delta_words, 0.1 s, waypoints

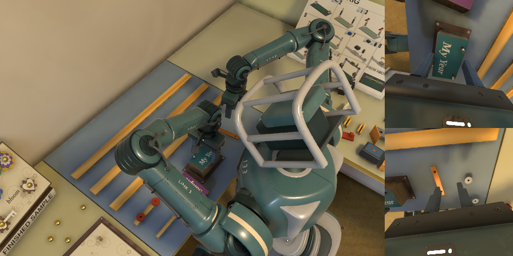R 164 969 835, 0 100 0, 48 0 88, 36. L 66 987 662, 0 100 0, -80 0 61, 64. Base. Camera 1055, 2 79 61, 100 -3 0

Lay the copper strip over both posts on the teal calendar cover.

R away 1 close 8 L right 0 tipaway 0 B500500500
